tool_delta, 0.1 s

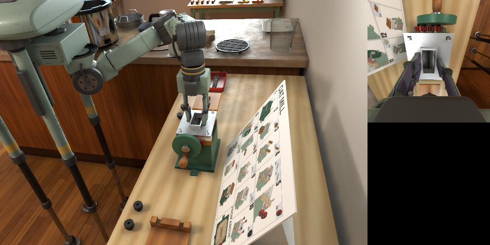R -4 488 679, 0 100 0, -97 0 24, 35. Base. Camera 645, -5 60 80, 100 9 0

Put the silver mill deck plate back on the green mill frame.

R500500501500500500515
